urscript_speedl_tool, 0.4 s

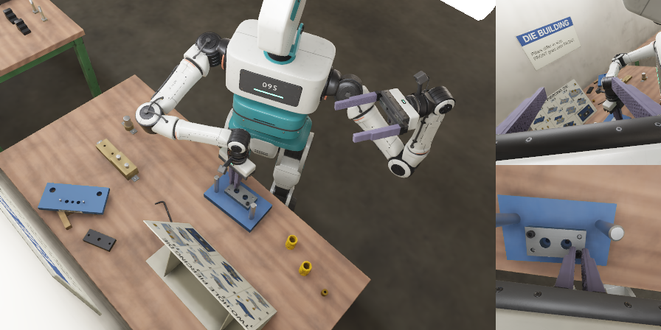R 39 1226 703, -1 100 0, -73 -1 69, 12. L 328 793 660, -97 15 -21, -17 22 96, 128. Base. Camera 1283, 6 84 54, 100 -7 0

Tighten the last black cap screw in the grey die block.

speedl(in_tool([0.000, -0.001, -0.003, 0.00, 0.00, 0.00]), a=5) # right
rq_move(201) # right
speedl(in_tool([0.000, 0.000, 0.000, 0.00, 0.00, 0.00]), a=5) # left
rq_move(0) # left
set_base([0.000, 0.000, 0.000])
